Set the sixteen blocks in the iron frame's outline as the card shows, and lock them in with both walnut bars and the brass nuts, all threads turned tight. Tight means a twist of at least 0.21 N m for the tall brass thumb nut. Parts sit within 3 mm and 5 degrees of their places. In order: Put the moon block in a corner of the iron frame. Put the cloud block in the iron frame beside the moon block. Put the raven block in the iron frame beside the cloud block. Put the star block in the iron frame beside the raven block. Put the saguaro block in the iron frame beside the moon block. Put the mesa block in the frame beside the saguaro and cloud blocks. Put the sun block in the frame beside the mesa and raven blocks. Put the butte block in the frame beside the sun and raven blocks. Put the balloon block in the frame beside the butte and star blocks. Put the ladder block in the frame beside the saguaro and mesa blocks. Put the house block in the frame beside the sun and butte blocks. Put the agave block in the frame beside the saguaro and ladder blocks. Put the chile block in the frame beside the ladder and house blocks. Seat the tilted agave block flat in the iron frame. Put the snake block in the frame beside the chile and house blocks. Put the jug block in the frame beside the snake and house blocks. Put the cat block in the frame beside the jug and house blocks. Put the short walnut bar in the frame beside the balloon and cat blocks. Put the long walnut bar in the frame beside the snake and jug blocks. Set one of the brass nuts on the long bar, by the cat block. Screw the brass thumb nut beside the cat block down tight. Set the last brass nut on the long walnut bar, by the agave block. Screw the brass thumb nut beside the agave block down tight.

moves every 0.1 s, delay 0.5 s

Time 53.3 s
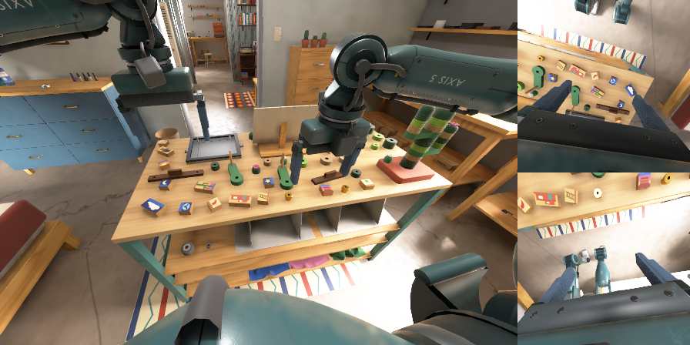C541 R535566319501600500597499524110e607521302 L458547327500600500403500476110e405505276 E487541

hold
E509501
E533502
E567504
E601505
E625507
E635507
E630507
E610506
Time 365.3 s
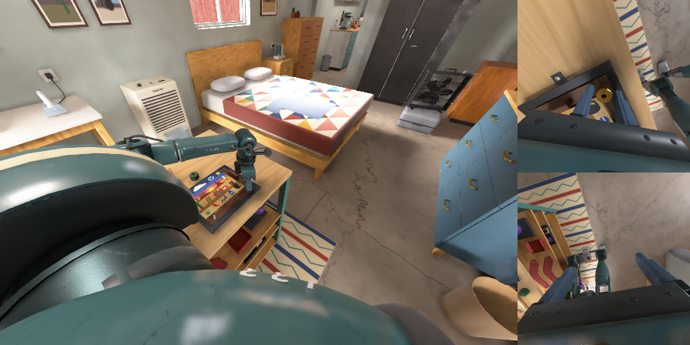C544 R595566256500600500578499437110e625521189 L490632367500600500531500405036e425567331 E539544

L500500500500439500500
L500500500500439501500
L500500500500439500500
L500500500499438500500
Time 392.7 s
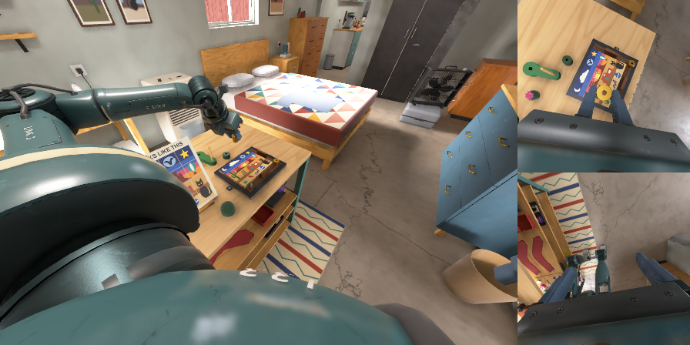C544 R595567256500600500578499437110e625521189 L480588383524585546588500453027e403536320 E539544

L505520493501503500500
L502510497
hold
L500501500
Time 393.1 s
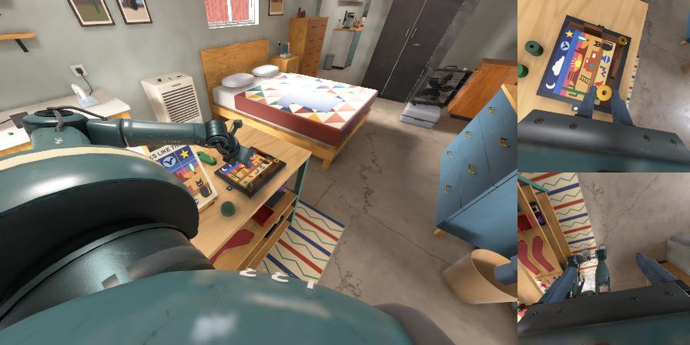C544 R595567256500600500578499437110e625521189 L490611374532584543581500442027e406547322 E539544

hold
hold
hold
hold
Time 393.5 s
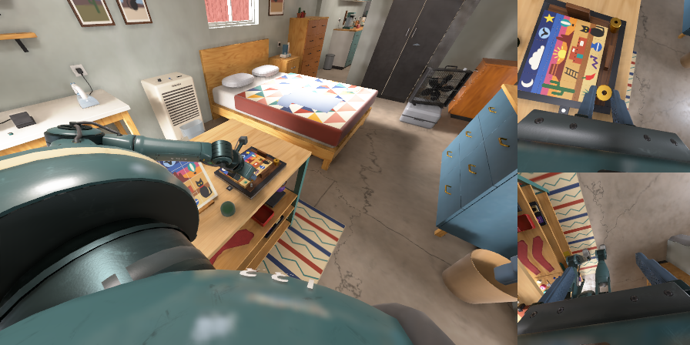C544 R595567256500600500578499437110e625521189 L493622370534584543578500438027e407553322 E539544

hold
L500499500
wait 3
L499504499
L498508499
L499509499
L500506500
L500503500
L500502500
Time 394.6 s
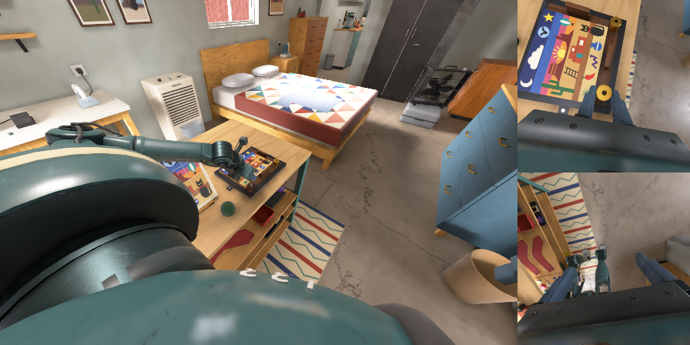C544 R595567256500600500578499437110e625521189 L493622370534584543578500438027e407554322 E539544

hold
hold
hold
L500503500
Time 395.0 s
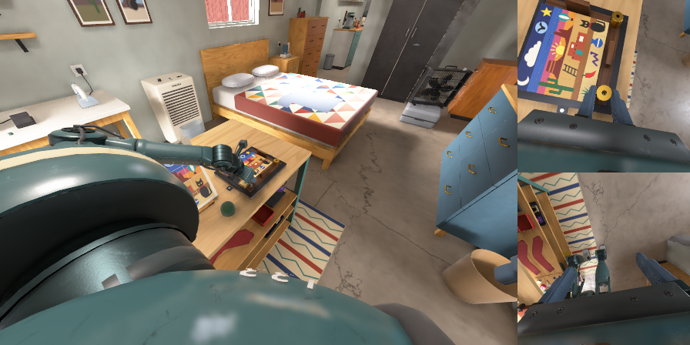C544 R595567256500600500578499437110e625521189 L493625370534584543578500438027e407555322 E539544

L501506500
L501507500
L500505500
L500504500
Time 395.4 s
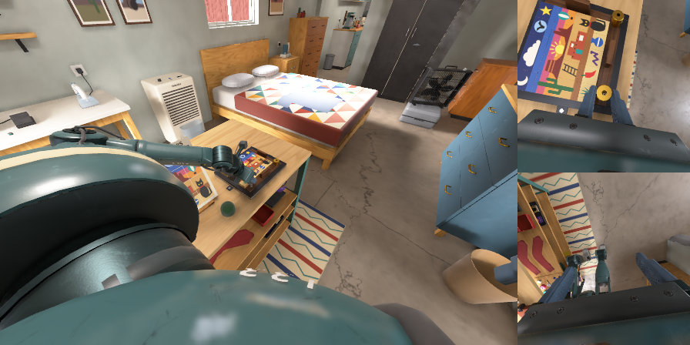C544 R595567256500600500578499437110e625521189 L493625370534584543578500438027e407555322 E539544

L500504500
L500503500
L500502500
L500501500
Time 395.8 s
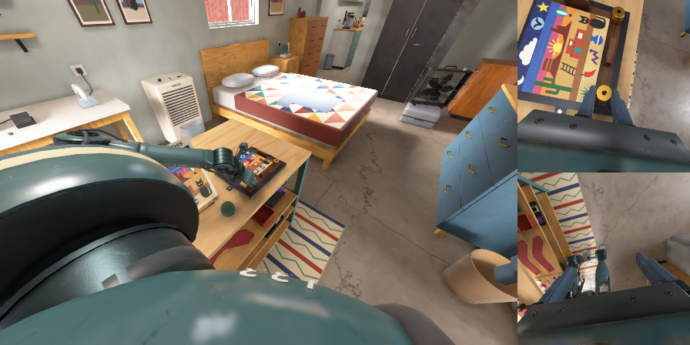C544 R595567256500600500578499437110e625521189 L493628370534584543578500438027e408557322 E539544

hold
hold
L500502500
L500504500500501500500
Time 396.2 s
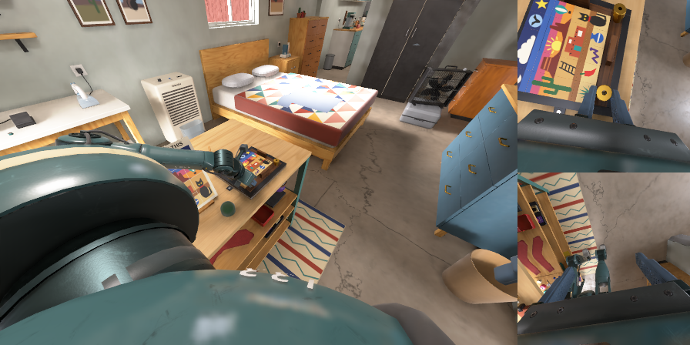C544 R595567256500600500578499437110e625521189 L493629370534584543578500438027e408558322 E539544

L500504500
L500502500
L500503500
hold
hold
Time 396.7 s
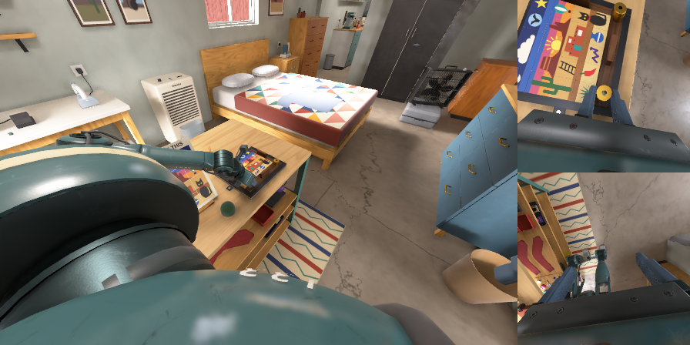C544 R595567256500600500578499437110e625521189 L493630370534584543578500438027e408558322 E539544

L500500500
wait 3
L500500500500500500513
hold
hold
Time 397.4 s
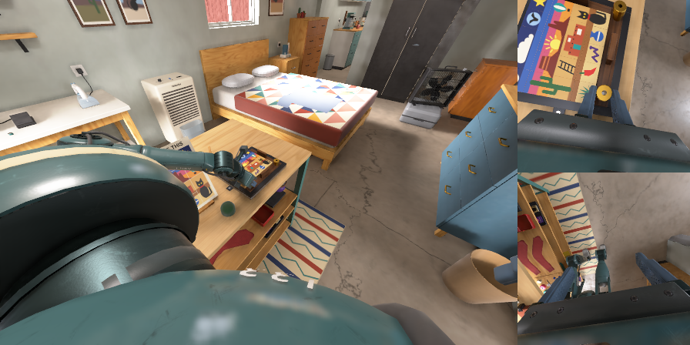C544 R595567256500600500578499437110e625521189 L493630370534584543578500437027e408558322 E539544

hold
L500501500496494499500
L500502500485478496500
L500502500477464493500
L500501500475458493500
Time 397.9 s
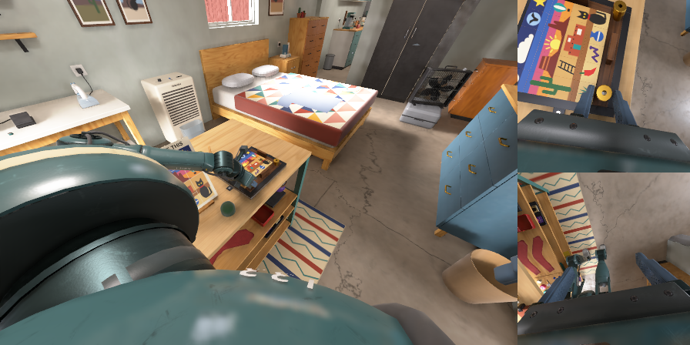C544 R595567256500600500578499437110e625521189 L493630370534584543578500437039e408558322 E539544

L499501500476457496500
L499501499478456498500
L500500499480455500500
L500500500482454502500
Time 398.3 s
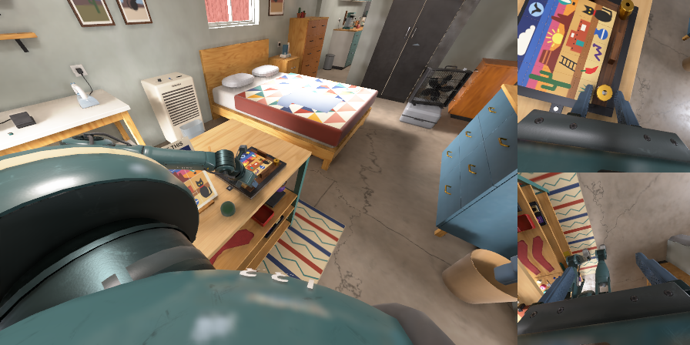C544 R595567256500600500578499437110e625521189 L493631370531587539585493448040e409560322 E539544

L500500500483454504500
L499500500485453506500
L500500500488460506500
L500500500493478504500
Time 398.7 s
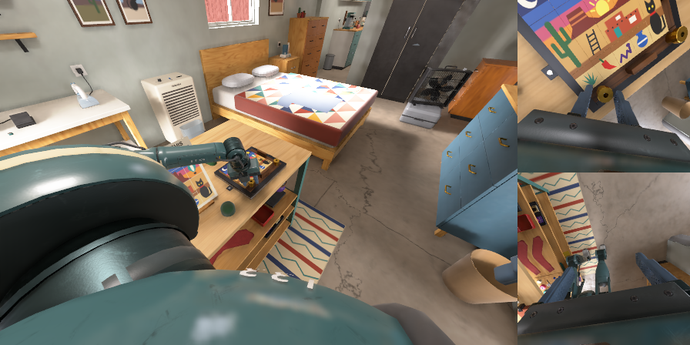C544 R595567256500600500578499437110e625521189 L493631370518596523597478514040e416569324 E539544

L500500500498493501500
hold
hold
L500500500500488500496
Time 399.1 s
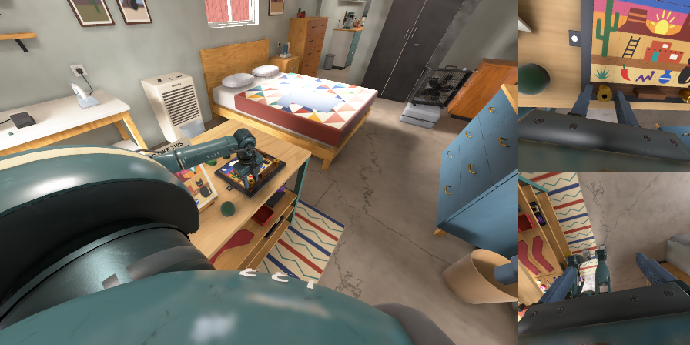C544 R595567256500600500578499437110e625521189 L493631370504600505565493576040e427576327 E539544

L500501500500474500500
L500501500500468500500
L500500500500474500464
L500499500500506500500
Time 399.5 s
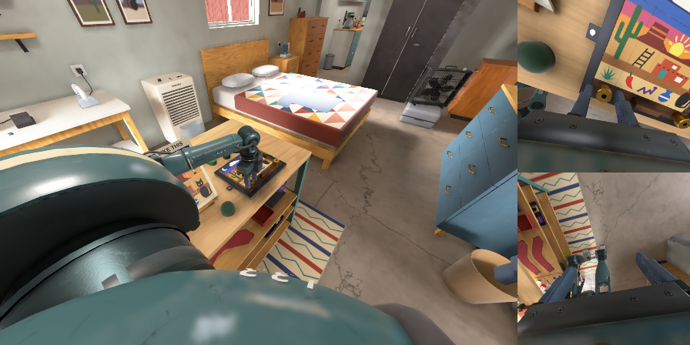C544 R595567256500600500578499437110e625521189 L493631370500600500548500588040e430578328 E539544

L500500500500541500500
L500500499500558500500
L500500499500561500500
L500500499501561500500
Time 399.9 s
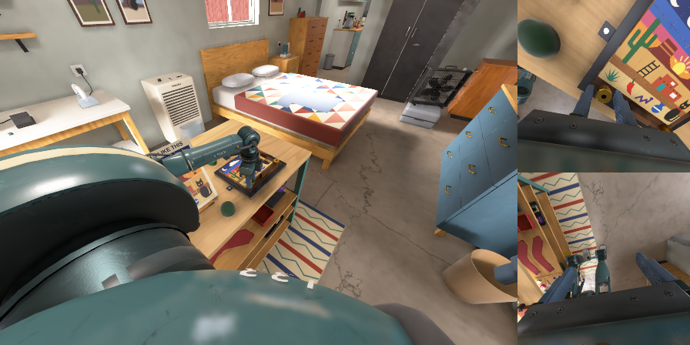C544 R595567256500600500578499437110e625521189 L493631370501600500520500598036e431579327 E539544

L500500499501562499500
L500500499500562499500
L499500499500561500500
L499500499500561500500
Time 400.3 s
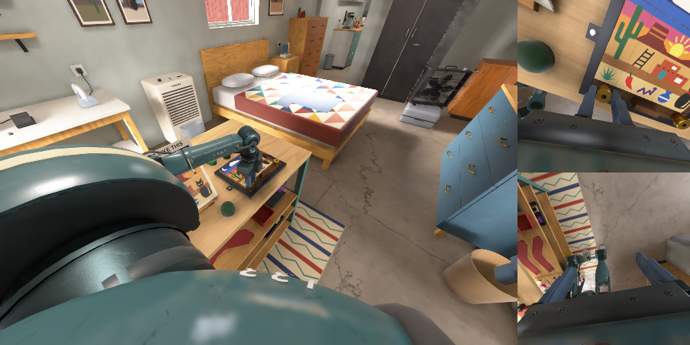C544 R595567256500600500578499437110e625521189 L493631370500600500557500582027e430577328 E539544

L499500499500561500500
L499500499500562500500
L499500499500561499500
L498500499500561499500
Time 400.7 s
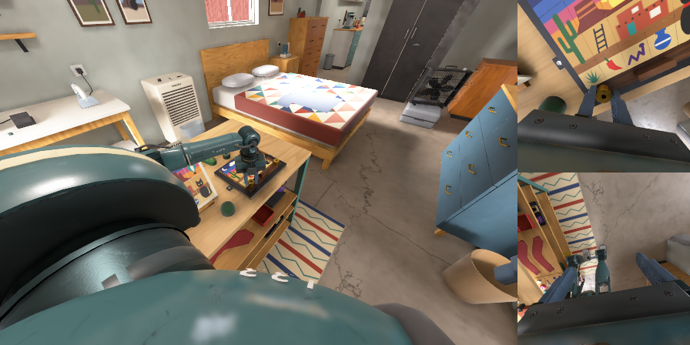C544 R595567256500600500578499437110e625521189 L493631370500600500600500507027e429573330 E539544

L498500499500561500500
L498500499500561500500
L498500499500561500500
L498500500501561500500
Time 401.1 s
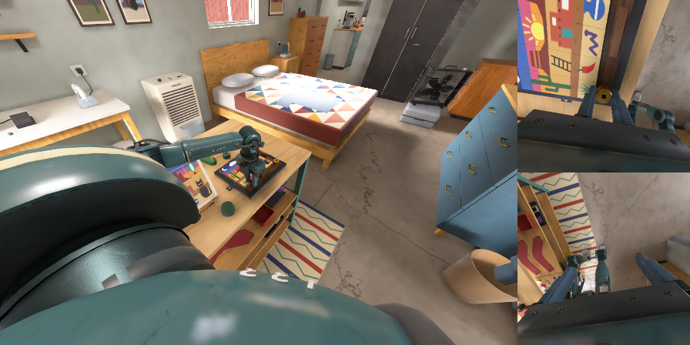C544 R595567256500600500578499437110e625521189 L493631370500600500568500426027e429570331 E539544

L498500500501561500500
L498500500501561500500
L498500500501561500500
L498500500501561500500
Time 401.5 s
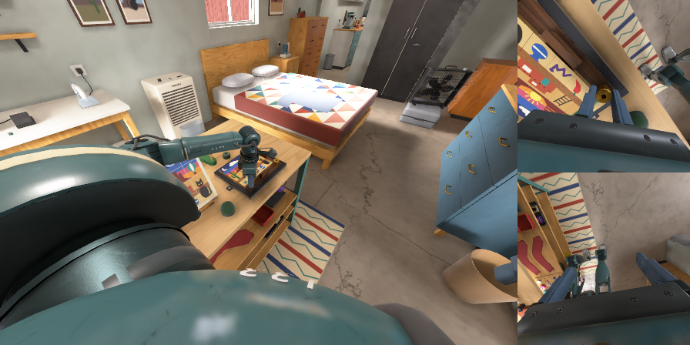C544 R595567256500600500578499437110e625521189 L493632370500600500496500400027e428568332 E539544

L499500500501561500500
L499500500501562500500
L499500500500557500500
L499500500500537500500
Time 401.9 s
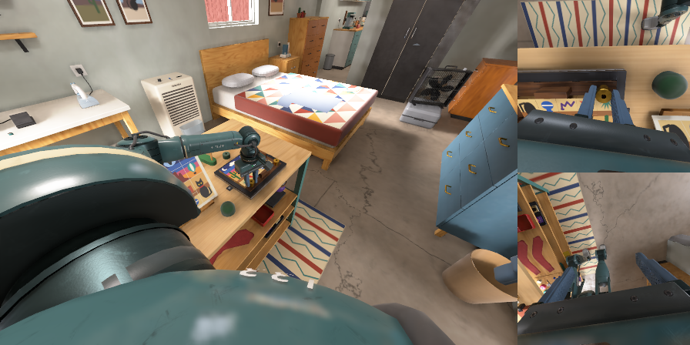C544 R595567256500600500578499437110e625521189 L493632370500600500420500440027e428566333 E539544

hold
hold
L499500500500500500500
hold
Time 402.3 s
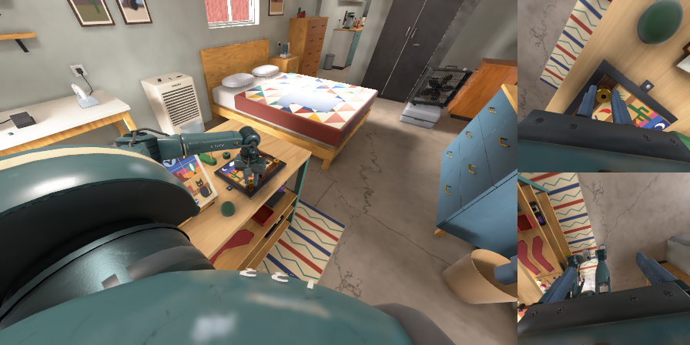C544 R595567256500600500578499437110e625521189 L493632370500600500406500535027e428564334 E539544

L499500500500496500510
L500500500500475500509
L500500500500453500500
L501500500500442500500
L501499500500441500500
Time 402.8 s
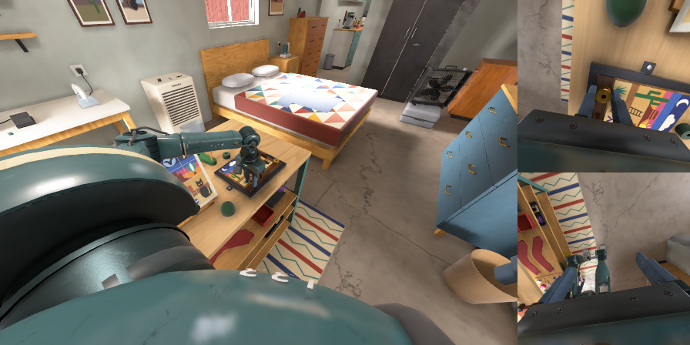C544 R595567256500600500578499437110e625521189 L493632370500600500423500564027e428563334 E539544

L501499500499440500500
L500500500499440500500
L500500500500440500500
L500500500500440501500
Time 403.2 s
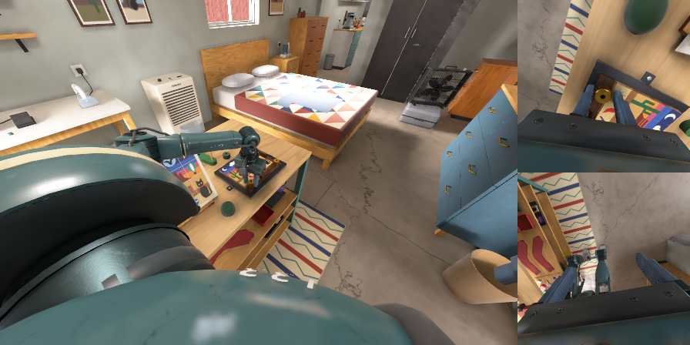C544 R595567256500600500578499437110e625521189 L493632370500600500406500534036e428564334 E539544

L500500500500440500500
L500501500500440500500
L500500500500440500500
L500500500499440500500
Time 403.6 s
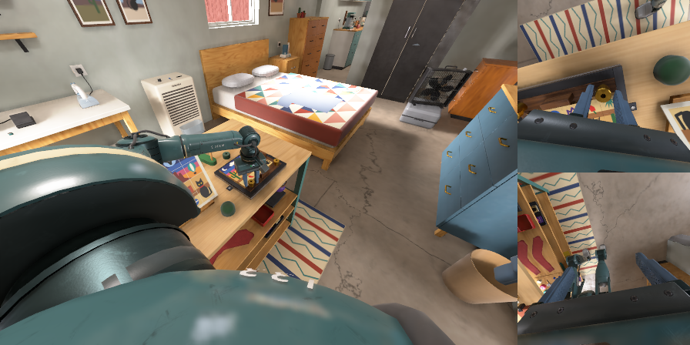C544 R595567256500600500578499437110e625521189 L493631370500600500414500450036e428566333 E539544

L500500500499440500500
L500500500500440500500
L500500500500440501500
L500500500500440501500
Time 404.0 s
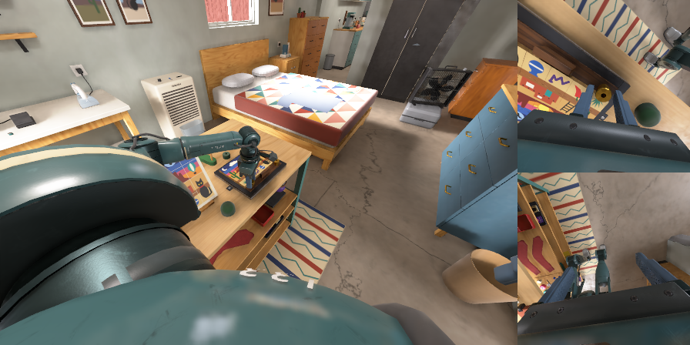C544 R595567256500600500578499437110e625521189 L493632370500600500483500401036e428568332 E539544

L500500500499440500500
L500500500500440500500
L500500500500440500500e502510495
L501500500500440500500
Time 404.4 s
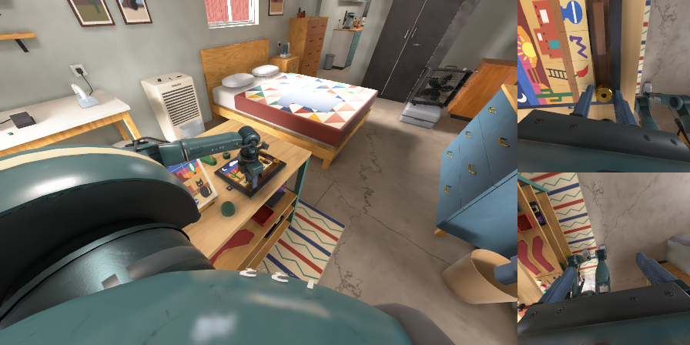C544 R595567256500600500578499437110e625521189 L493632370500600500565500424036e428570331 E539544

L500500500499440500500
L500500500499440501500
L500500500500440501500
L500501500500449500464
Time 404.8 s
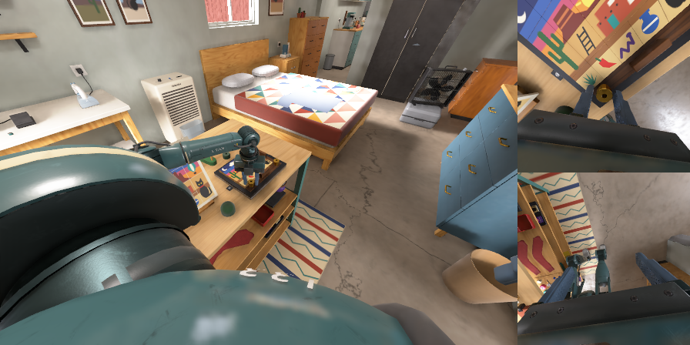C544 R595567256500600500578499437110e625521189 L493632370500600500600500502036e429572330 E539544

L500500500500489500500
L500500500500534500500
L500500499500557500500
L500500499500561500500
